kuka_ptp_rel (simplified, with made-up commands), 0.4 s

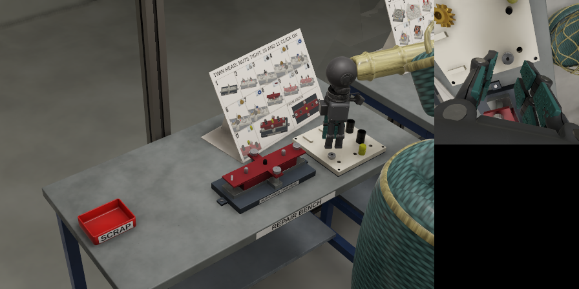R joints 121 68 61 130 -82 -84 10, 548 -307 97, 0 0 -100, -75 66 0, 38. Torso joints 612. Base. Camera -318 967 1211, 59 -54 -60, -68 -73 0

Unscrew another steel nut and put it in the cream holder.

PTP_REL {A1 2.05, A2 -3.88, A3 0.00, A4 -1.88, A5 3.14, A6 0.52, A7 43.98}
SET_torso({t1 -1.0})
